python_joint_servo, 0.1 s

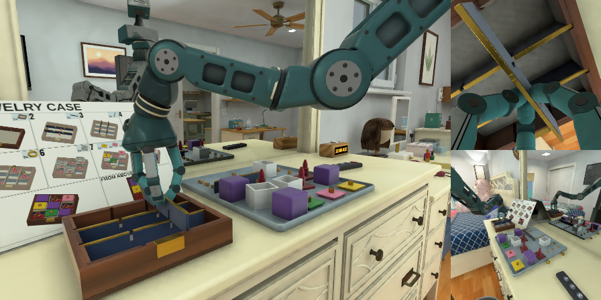R joints -52 38 68 -11 -75 -159, 422 415 81, -12 -6 -99, -85 -51 13, 1, tips 0 -7 151, 11 6 152, -6 3 150. Torso joints 845. Base. Camera -12 586 238, 79 -59 -15, -60 -80 -2
arm.servo_j([-0.905, 0.667, 1.180, -0.196, -1.316, -2.774])
arm.gripper.move(0.001)
arm.move_thumb(0.000, -0.007, 0.151)
arm.move_index(0.011, 0.006, 0.152)
arm.move_middle(-0.006, 0.003, 0.150)
torso.move(0.845)
base.move(0.000, 0.000, 0.000)

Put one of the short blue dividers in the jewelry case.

arm.servo_j([-0.905, 0.668, 1.172, -0.191, -1.315, -2.772])
arm.gripper.move(0.002)
arm.move_thumb(0.000, 0.006, 0.143)
arm.move_index(-0.010, -0.006, 0.138)
arm.move_middle(0.010, -0.006, 0.139)
